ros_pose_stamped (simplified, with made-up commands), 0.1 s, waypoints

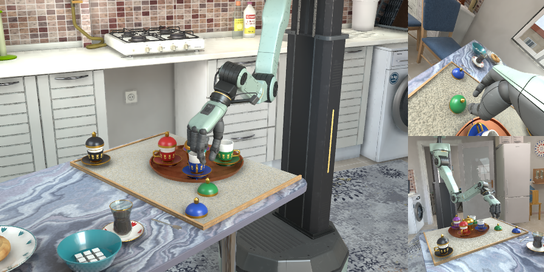R 626 342 115, 3 0 -100, 97 23 3, 8, tips 19 37 148, 21 76 150, 8 52 89, -13 49 79. Base. Camera 1379 1518 671, -50 -80 -33, -85 53 0
pose: {position: {x: 0.6264, y: 0.3422, z: 0.1150}, orientation: {x: 0.620, y: 0.785, z: 0.010, w: 0.012}}
gripper: {position: 0.0083}
thumb: {thumb_x: 0.0193, thumb_y: 0.0368, thumb_z: 0.1482}
index: {index_x: 0.0210, index_y: 0.0759, index_z: 0.1501}
middle: {middle_x: 0.0077, middle_y: 0.0524, middle_z: 0.0895}
ring: {ring_x: -0.0132, ring_y: 0.0487, ring_z: 0.0795}
base: {forward: 0.0000, left: 0.0000, turn_left: 0.000}

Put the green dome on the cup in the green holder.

pose: {position: {x: 0.6343, y: 0.3585, z: 0.0990}, orientation: {x: 0.620, y: 0.785, z: 0.015, w: 0.013}}
gripper: {position: 0.0085}
thumb: {thumb_x: 0.0195, thumb_y: 0.0373, thumb_z: 0.1483}
index: {index_x: 0.0210, index_y: 0.0758, index_z: 0.1500}
middle: {middle_x: 0.0074, middle_y: 0.0525, middle_z: 0.0891}
ring: {ring_x: -0.0132, ring_y: 0.0487, ring_z: 0.0797}
base: {forward: 0.0002, left: 0.0000, turn_left: 0.000}
